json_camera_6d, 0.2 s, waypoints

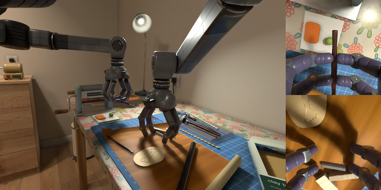R 58 148 609, -4 98 22, -79 -16 59, 63, tips 22 -40 176, 22 43 176, -22 40 176, -22 -41 176. L -124 37 779, -3 97 22, 69 -14 71, 2, tips 22 12 155, 22 -10 155, -22 -10 155, -22 13 155. Camera 1047, 4 -98 -22
{"right": {"position": [0.058, 0.148, 0.609], "rotation": [-0.607, 0.149, -0.781, -0.794, -0.163, 0.586], "gripper": 0.063, "thumb": [0.022, -0.040, 0.176], "index": [0.022, 0.043, 0.176], "middle": [-0.022, 0.040, 0.176], "ring": [-0.022, -0.041, 0.176]}, "left": {"position": [-0.124, 0.037, 0.779], "rotation": [-0.725, -0.176, 0.665, 0.687, -0.138, 0.713], "gripper": 0.002, "thumb": [0.022, 0.012, 0.155], "index": [0.022, -0.010, 0.155], "middle": [-0.022, -0.010, 0.155], "ring": [-0.022, 0.013, 0.155]}}

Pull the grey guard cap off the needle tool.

{"right": {"position": [0.059, 0.149, 0.609], "rotation": [-0.606, 0.149, -0.782, -0.795, -0.160, 0.585], "gripper": 0.053, "thumb": [0.022, -0.035, 0.176], "index": [0.022, 0.036, 0.176], "middle": [-0.022, 0.035, 0.175], "ring": [-0.022, -0.035, 0.176]}, "left": {"position": [-0.124, 0.036, 0.779], "rotation": [-0.714, -0.178, 0.677, 0.699, -0.136, 0.702], "gripper": 0.000, "thumb": [0.022, -0.005, 0.144], "index": [0.022, 0.017, 0.135], "middle": [-0.022, 0.018, 0.133], "ring": [-0.022, -0.014, 0.137]}}
